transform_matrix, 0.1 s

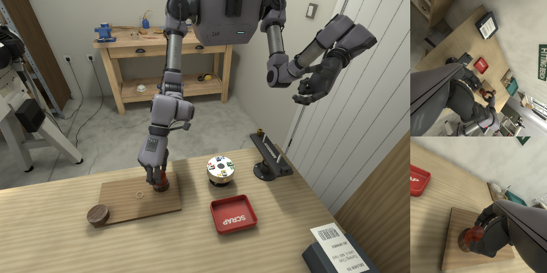R 573 -405 73, 0 -2 -100, 87 -50 1, 35, tips 15 21 124, 23 71 125, 5 73 125, -12 43 55, -28 41 50. L 591 17 349, 0 -100 0, -39 0 92, 50, tips 15 -14 124, 23 -79 125, 5 -79 126, -11 -40 66, -27 -38 59. Base. Camera 1016 -390 600, -73 22 -65, 28 96 2
right matrix: 0.497 0.868 0.001 0.573 0.867 -0.497 -0.019 -0.405 -0.016 0.010 -1.000 0.073; gripper: 0.035; thumb: 0.015 0.021 0.124; index: 0.023 0.071 0.125; middle: 0.005 0.073 0.125; ring: -0.012 0.043 0.055; little: -0.028 0.041 0.050
left matrix: 0.920 -0.391 -0.001 0.591 0.000 0.002 -1.000 0.017 0.391 0.920 0.002 0.349; gripper: 0.050; thumb: 0.015 -0.014 0.124; index: 0.023 -0.079 0.125; middle: 0.005 -0.079 0.126; ring: -0.011 -0.040 0.066; little: -0.027 -0.038 0.059
base: 0.000 0.000 0.000

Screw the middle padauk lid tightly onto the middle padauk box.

right matrix: 0.497 0.868 0.001 0.573 0.867 -0.497 -0.019 -0.405 -0.016 0.010 -1.000 0.072; gripper: 0.020; thumb: 0.016 0.042 0.119; index: 0.023 0.062 0.123; middle: 0.004 0.062 0.122
left index: 0.024 -0.079 0.125
